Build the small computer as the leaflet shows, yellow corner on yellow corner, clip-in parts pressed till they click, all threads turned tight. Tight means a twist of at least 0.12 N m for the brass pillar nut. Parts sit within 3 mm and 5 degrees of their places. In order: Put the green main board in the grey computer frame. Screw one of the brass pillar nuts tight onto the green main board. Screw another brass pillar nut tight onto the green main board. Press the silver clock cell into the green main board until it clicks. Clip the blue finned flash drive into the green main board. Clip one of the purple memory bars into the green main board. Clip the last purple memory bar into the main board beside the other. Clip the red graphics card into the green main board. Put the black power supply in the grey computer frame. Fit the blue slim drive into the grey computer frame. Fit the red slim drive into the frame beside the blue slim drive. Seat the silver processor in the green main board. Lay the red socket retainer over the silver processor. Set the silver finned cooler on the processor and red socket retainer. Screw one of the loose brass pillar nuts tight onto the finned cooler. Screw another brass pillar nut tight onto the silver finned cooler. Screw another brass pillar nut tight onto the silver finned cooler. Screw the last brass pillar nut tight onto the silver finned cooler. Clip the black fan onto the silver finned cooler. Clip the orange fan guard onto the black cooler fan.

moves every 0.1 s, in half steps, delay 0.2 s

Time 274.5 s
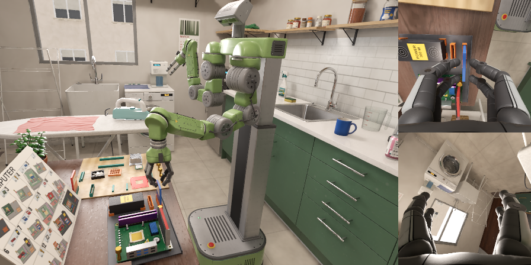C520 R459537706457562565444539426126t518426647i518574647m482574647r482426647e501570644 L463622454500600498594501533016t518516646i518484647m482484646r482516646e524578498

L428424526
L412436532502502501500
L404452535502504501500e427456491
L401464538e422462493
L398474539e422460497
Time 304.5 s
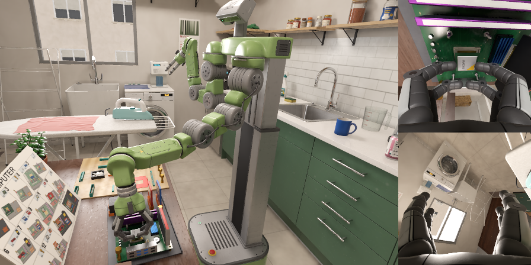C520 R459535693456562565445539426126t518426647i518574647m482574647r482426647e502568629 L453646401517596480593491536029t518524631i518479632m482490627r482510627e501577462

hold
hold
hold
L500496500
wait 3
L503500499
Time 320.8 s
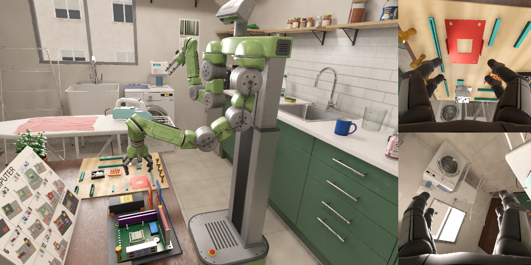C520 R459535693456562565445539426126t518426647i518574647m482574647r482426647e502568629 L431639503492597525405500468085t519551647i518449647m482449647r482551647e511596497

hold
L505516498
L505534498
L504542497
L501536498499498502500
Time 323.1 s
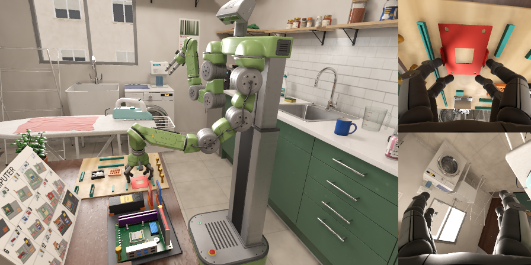C520 R459535693456562565445539426126t518426647i518574647m482574647r482426647e502568629 L432649503492597524406500467079t519546647i518451647m482470646r482530646e513598498

Lt500478497i500534494m500516495r500484495
Lm500508498r500492498
Lm500503500r500497500
hold
hold
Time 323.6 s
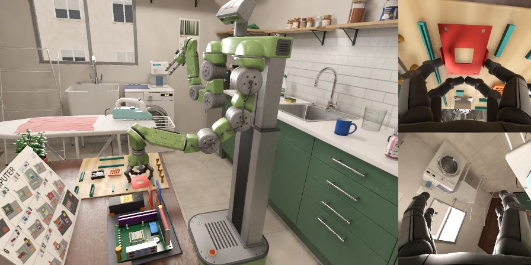C520 R459535693456562565445539426126t518426647i518574647m482574647r482426647e502568629 L432649503492597524406500467074t519543647i518453647m482493640r482508640e513598498

L501484498
L501466498
L503444488500490500500
L509430476500478500500
L515422449500456500500
L520422428500436500500
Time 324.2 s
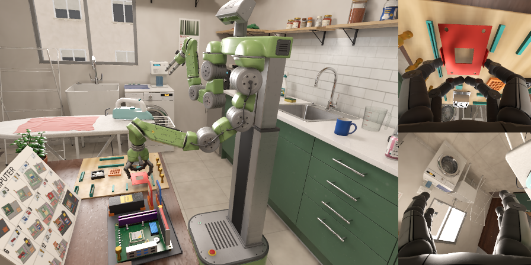C520 R459535693456562565445539426126t518426647i518574647m482574647r482426647e502568629 L432639500489597523408500460074t519543647i518453647m482493640r482508640e513596497

L524432412501422498500
L524444405501416498500
L523456403501414498500
L523464403500412500500
L523472403498414499500
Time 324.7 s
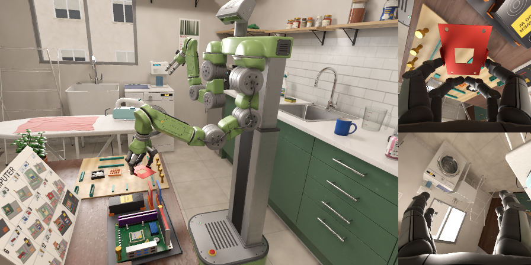C520 R459535693456562565445539426126t518426647i518574647m482574647r482426647e502568629 L437623479477597512453500412074t519543647i518453647m482493640r482508640e520591493

L522478405498414499500
L522482405500414500500
L522486405500412500500
L522490405498412499500
L522494405498414499500
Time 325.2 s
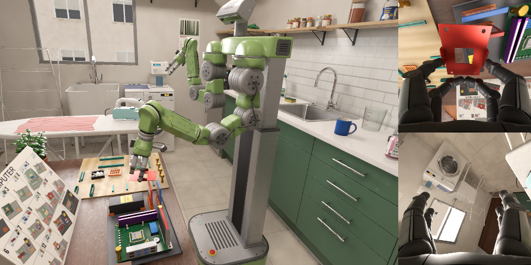C520 R459535693456562565445539426126t518426647i518574647m482574647r482426647e502568629 L442618453475597493528501404074t519543647i518453647m482493640r482508640e521588489

L521496404498414499500
L521498404498414499500
L520498406497414501500
L521498404497414501500
L521498404500414500500
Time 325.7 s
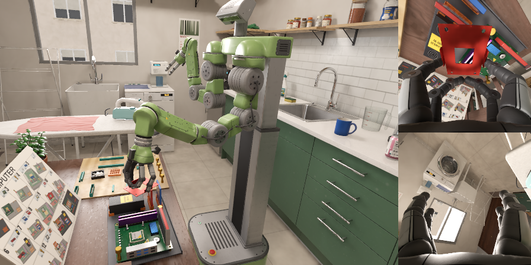C520 R459535693456562565445539426126t518426647i518574647m482574647r482426647e502568629 L447617430486597479583500445074t519543647i518453647m482493640r482508640e518584483

L521502404500414500500
L518512409497420501500
L517522420497430501500
L512534446497452501500
L506538472497474501500
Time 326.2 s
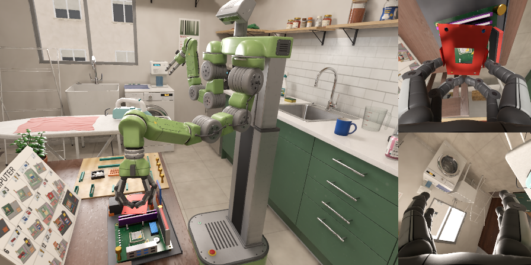C520 R459535693456562565445539426126t518426647i518574647m482574647r482426647e502568629 L453620404506597476598500522074t519543647i518453647m482493640r482508640e508573468

L504528491500490500500
hold
hold
L499500502497502501500
hold
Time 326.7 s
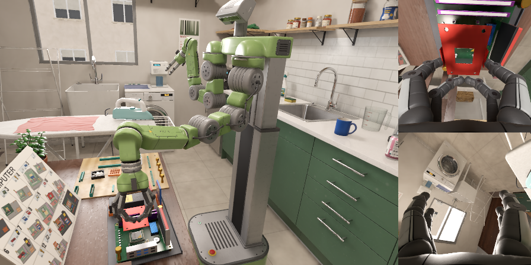C520 R459535693456562565445539426126t518426647i518574647m482574647r482426647e502568629 L454625400509597476594499534074t519543647i518453647m482493640r482508640e506573465

hold
L504520502502498501500
L506540501504498502500
L506550501504498500500
L503546499
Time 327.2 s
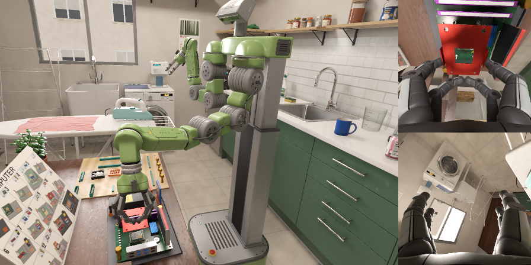C520 R459535693456562565445539426126t518426647i518574647m482574647r482426647e502568629 L454630400509597477594500534074t519543647i518453647m482493640r482508640e507575465

L502538501
L502528501
L502514501
hold
hold
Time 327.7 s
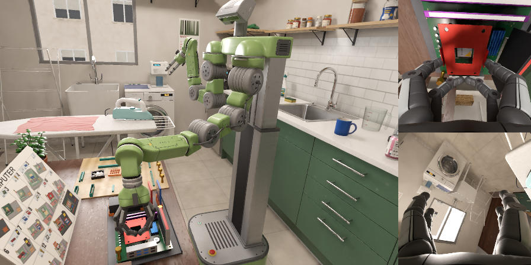C520 R459535693456562565445539426126t518426647i518574647m482574647r482426647e502568629 L454639400509597478594499535074t519543647i518453647m482493640r482508640e507577465

hold
L503500504499500502500
L505502504
L504504502499500502500
L503502499
L502506501
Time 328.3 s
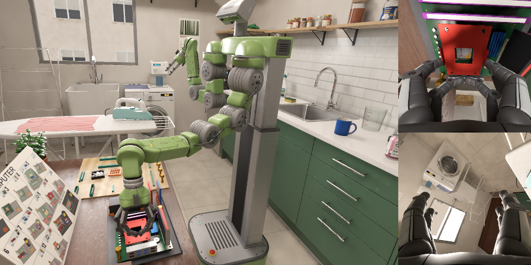C520 R459535693456562565445539426126t518426647i518574647m482574647r482426647e502568629 L454639401508597477594500535074t519543647i518453647m482493640r482508640e508578466

L502506501
L502508501
L502508501
L502508501
L502508501
